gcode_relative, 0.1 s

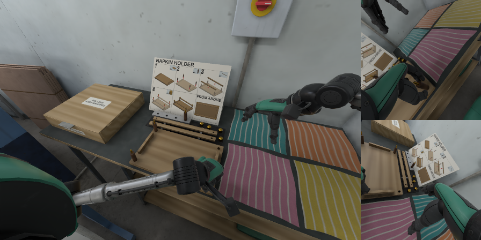R 521 -73 192, 1 -1 -100, 64 77 0, 96, tips 15 -12 123, 21 106 124, 4 106 125, -13 107 122, -28 104 102. L 346 32 57, -1 -1 -100, -94 35 0, 26, tips 15 -26 124, 24 -67 125, 7 -68 125, -10 -40 64, -22 -40 58. Base. Head 22 38. Camera 116 32 546, 68 30 -67, 37 -93 -3

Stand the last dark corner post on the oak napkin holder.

T2 G91 G1 X0.2 Y0.0 Z1.7 A0.0 B0.0 C0.0 S29.2
T2 M100 (thumb) 0.7 2.9 0.0
T2 M100 (index) 0.0 -2.9 0.0
T2 M100 (middle) 0.0 -2.9 0.0
